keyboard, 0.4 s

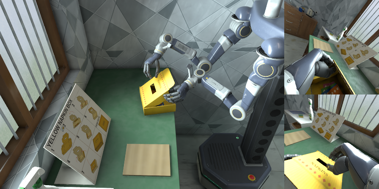R 24 747 1123, 7 90 -42, -93 -10 -36, 18, tips 15 30 124, 21 63 125, 4 64 125, -13 64 121, -28 65 109. L 89 802 1000, -94 34 3, 5 4 100, 0, tips 16 -38 124, 21 -53 125, 4 -53 125, -12 -55 121, -27 -50 109. Base. Camera 1730, -4 62 79, 100 6 0

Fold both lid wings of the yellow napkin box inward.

R> d19 f17 s19
